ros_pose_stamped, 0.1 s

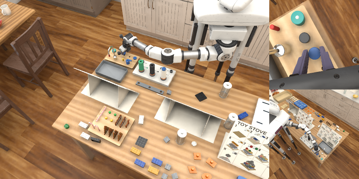R 58 -727 895, -23 -32 -92, -82 58 0, 28. Base. Camera 1329 -351 2249, -55 -14 -82, -14 99 -8
pose: {position: {x: 0.0581, y: -0.7268, z: 0.8953}, orientation: {x: 0.450, y: -0.870, z: 0.091, w: 0.178}}
gripper: {position: 0.0276}
base: {forward: 0.0000, left: 0.0000, turn_left: 0.000}

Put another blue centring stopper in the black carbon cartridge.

pose: {position: {x: 0.0689, y: -0.7114, z: 0.9353}, orientation: {x: 0.388, y: -0.900, z: 0.079, w: 0.184}}
gripper: {position: 0.0002}
base: {forward: 0.0000, left: 0.0001, turn_left: 0.000}
